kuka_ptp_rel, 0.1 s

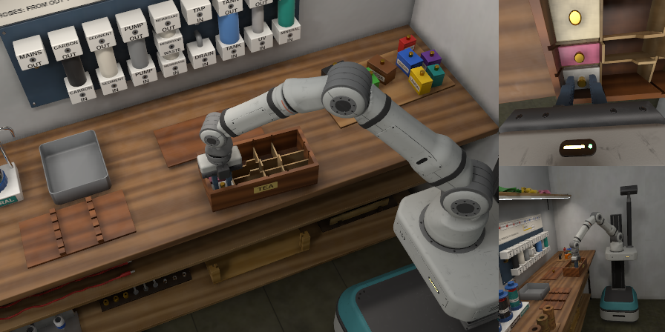R joints 36 45 85 0 51 58, 560 -360 78, -1 1 -100, -100 6 1, 25. Torso joints 442. Base. Camera 822 657 1463, -20 -59 -78, -93 36 -3

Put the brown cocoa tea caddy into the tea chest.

PTP_REL {A1 0.34, A2 -1.20, A3 0.01, A4 0.00, A5 1.25, A6 -0.09}
